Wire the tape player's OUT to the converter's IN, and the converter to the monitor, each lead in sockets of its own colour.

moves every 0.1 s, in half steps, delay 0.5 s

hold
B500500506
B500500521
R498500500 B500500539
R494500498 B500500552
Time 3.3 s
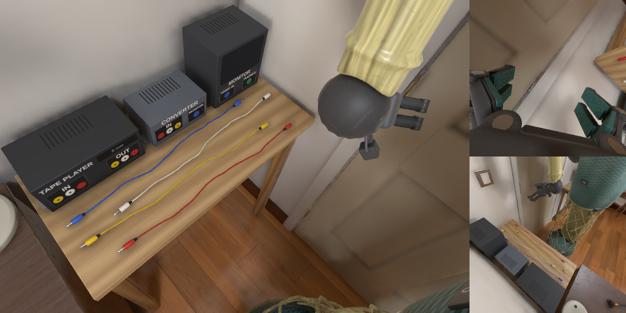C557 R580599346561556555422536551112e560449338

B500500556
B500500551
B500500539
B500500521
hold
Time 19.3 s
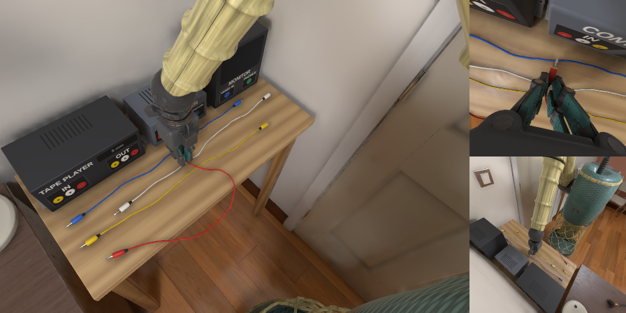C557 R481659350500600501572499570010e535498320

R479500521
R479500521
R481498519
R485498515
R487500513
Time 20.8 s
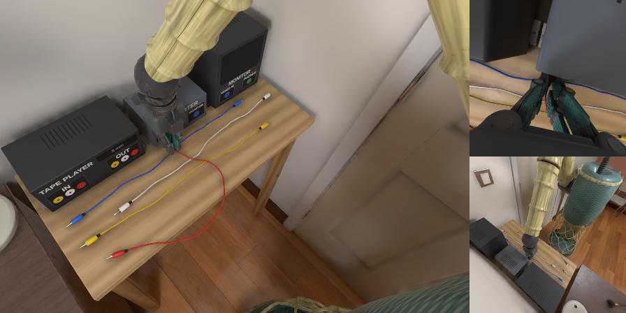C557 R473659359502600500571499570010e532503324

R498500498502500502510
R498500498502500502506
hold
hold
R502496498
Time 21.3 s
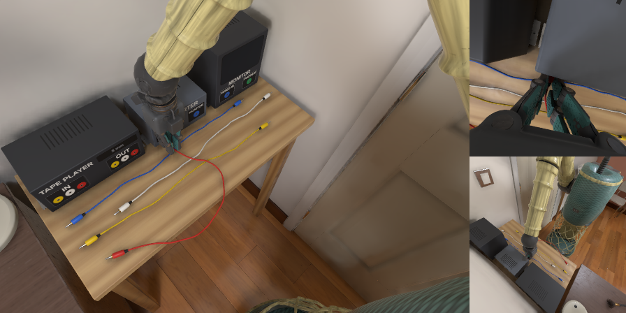C557 R473659359501600500571499570010e533503325

R502490498
R502480496
R499468488502494504500
R499462478506490508500
R494466466511484514500
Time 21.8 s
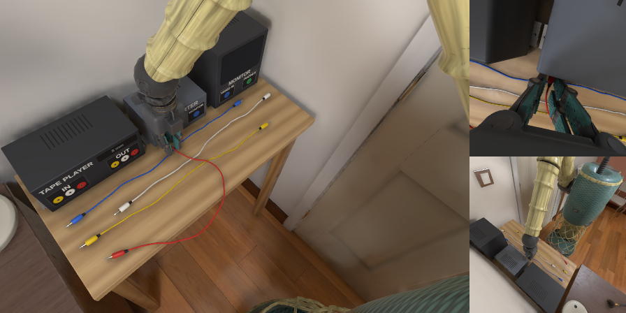C557 R472658358501600500571499570016e533503324

R492474458511478518500
R495486470507484512500e526480503
Re526496533
Re524504545
R500500502e526506545
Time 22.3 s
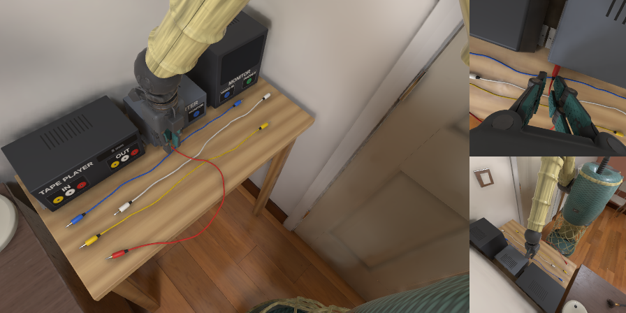C557 R472651354495600505566500575016e537496318

Re526508543
Re526510545
Re526512547
R500502500500500500528e526514547
R495494482504490508500e514496509
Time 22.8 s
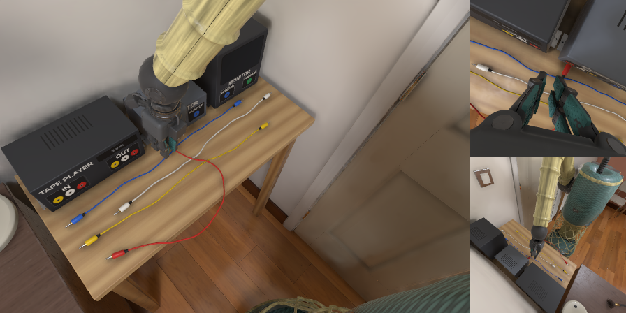C557 R471649350489599507561501580016e544494325

R490488460511480516500e498474460
R489486444515474515500
R489492440513470513500
R489496440511470512500
R489500438510468510500e475482425
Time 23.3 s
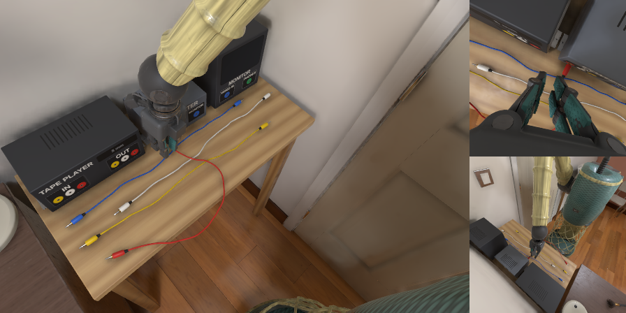C557 R471649348485598509556502583044e550495334

R487498431510466506500e477488437
R487498429508466500500e482492451
R489500430508464498500e486494465
R489502430506464496500e493498482
R489500430506464494500e500502506
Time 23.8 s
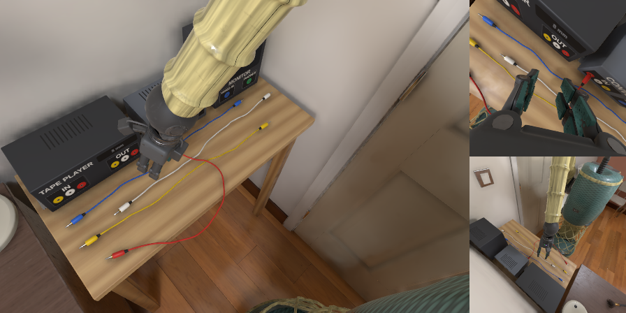C557 R468647333471595513534497594044e544488313

R489500432504466492500e503508526
R489504436502468490500
R489508436501468488500
R489514436501466488500
R489518438501468486500
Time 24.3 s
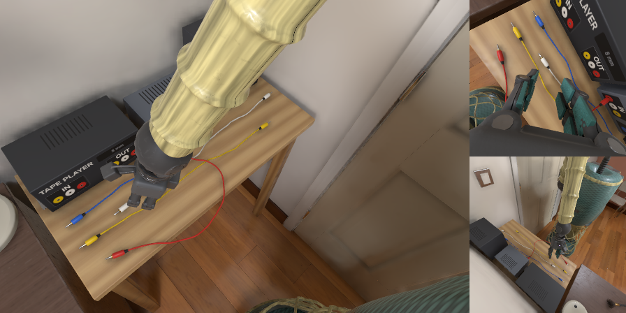C557 R465647314470595510500489599044e540487305

R492520450501476488500
R492520466500482492500
R497516480500490496500
R498510492500496498500
hold
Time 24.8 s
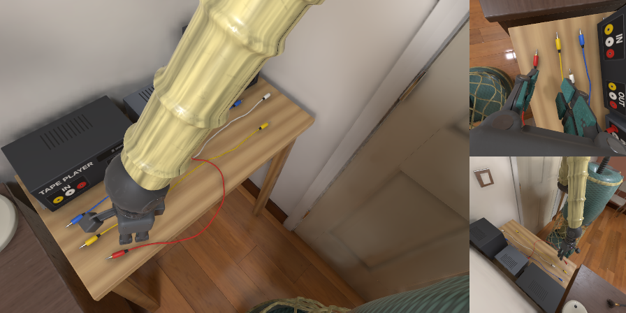C557 R461650295480598504466489594044e538493315

hold
hold
hold
R498508500500500498482
R496516502498500492500
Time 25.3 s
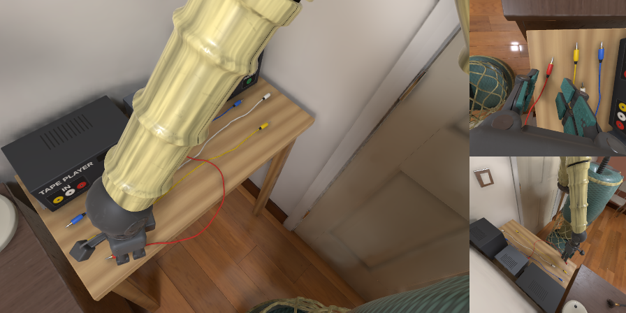C557 R460653291483598503460490591044e534498317

R494528502497498484500
R492540504495498480500e473564559
R490542500495498482500e470562547
R492536500497498486500e473548529
R498526500e482528511
